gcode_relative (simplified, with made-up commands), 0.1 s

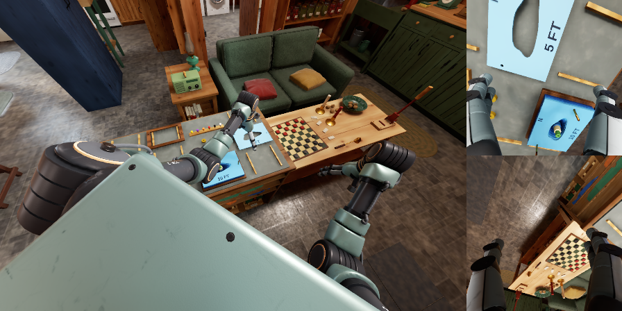R 544 -197 176, 16 0 -99, 0 100 0, 126, tips 0 -75 146, 12 74 147, -12 74 147. L 578 260 106, 0 0 -100, -41 -91 0, 126, tips 0 86 139, 12 -85 140, -12 -85 140. Base. Head 32 58. Camera 111 36 757, 45 28 -85, 53 -85 0

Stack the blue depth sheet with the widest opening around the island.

T1 G91 G1 X0.3 Y-0.4 Z-0.3
T2 G91 G1 X0.4 Y-0.6 Z-0.1
M100 (base) 20.8 -16.4 1.5
